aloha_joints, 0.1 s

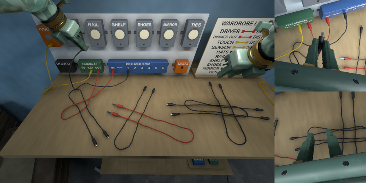R joints 127 68 -109 121 103 -86 80, 509 -312 206, 51 1 -86, 0 -100 -1, 26. L joints 126 40 -114 82 126 -69 28, 640 221 243, 44 -24 -87, -48 -88 0, 10. Torso joints 313. Base. Head 0 45. Camera 157 0 471, 71 0 -71, 0 -100 0
[2.199, 0.702, -1.987, 1.428, 2.194, -1.201, 0.492, 0.10, 2.209, 1.190, -1.898, 2.111, 1.806, -1.495, 1.392, 0.24, 0.313, 0.000, 0.000, 0.000, 0.002, 0.786]

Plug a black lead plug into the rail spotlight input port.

[2.219, 0.564, -2.067, 1.305, 2.122, -1.194, 0.792, 0.00, 2.209, 1.190, -1.898, 2.111, 1.806, -1.494, 1.391, 0.24, 0.313, 0.000, 0.000, 0.000, 0.001, 0.786]
